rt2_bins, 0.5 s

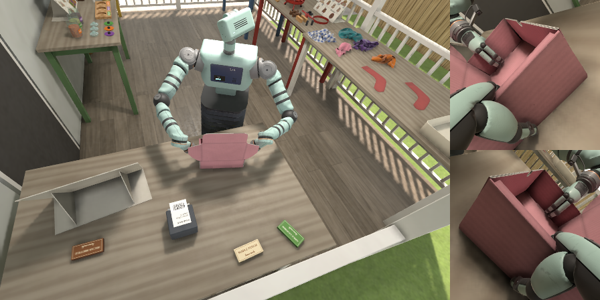R 555 -76 813, 0 1 -100, -19 98 1, 7, tips 13 32 103, 17 50 103, 3 52 104. L 504 161 815, 0 1 -100, -22 97 1, 5, tips 12 -37 104, 17 -54 104, 4 -55 104. Base. Camera 1263 75 1839, -61 -2 -79, -12 99 7

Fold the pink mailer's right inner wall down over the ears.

0 128 128 136 128 128 128 255 128 127 128 128 128 128 128 128 128 128 128 128 128 128 128 255 127 129 129 128 128 128 128 127 128 128 128 128
